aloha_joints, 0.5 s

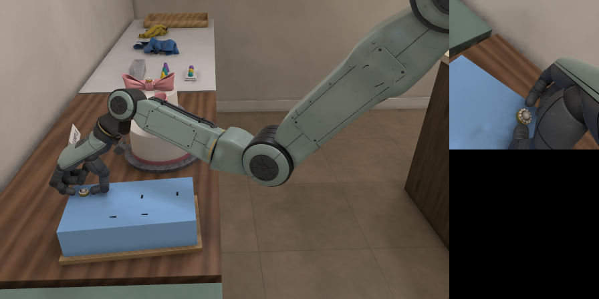R joints -11 30 75 20 -71 -32, 734 216 948, 4 3 -100, 74 67 5, 18, tips 22 30 128, 23 82 130, 8 53 90, -13 48 80. Torso joints 736. Base. Camera 14 631 1523, 50 -70 -51, -82 -58 -1
[-0.194, 0.532, 1.301, 0.356, -1.233, -0.555, 0.16, 0.022, 0.030, 0.128, 0.023, 0.082, 0.130, 0.008, 0.053, 0.090, -0.013, 0.048, 0.080, 0.736, 0.000, 0.000, 0.000]

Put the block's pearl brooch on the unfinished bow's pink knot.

[-0.195, 0.531, 1.296, 0.356, -1.226, -0.557, 0.10, 0.022, 0.035, 0.129, 0.023, 0.076, 0.131, 0.009, 0.053, 0.090, -0.013, 0.048, 0.080, 0.735, 0.000, 0.000, 0.000]
